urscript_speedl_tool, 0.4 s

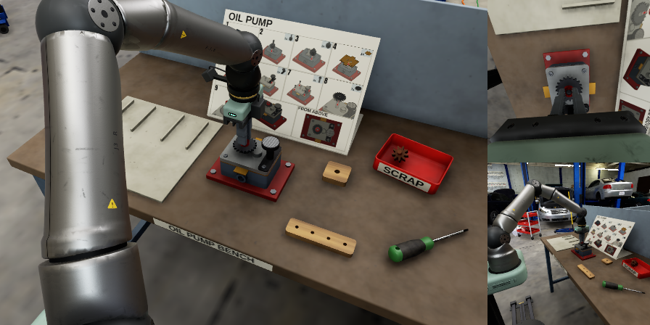R -7 625 718, 0 100 1, 43 -1 90, 13. Camera 741, -1 70 71, 100 1 0

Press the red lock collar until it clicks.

speedl(in_tool([0.000, 0.002, -0.014, 0.00, 0.00, 0.00]), a=5)
rq_move(225)
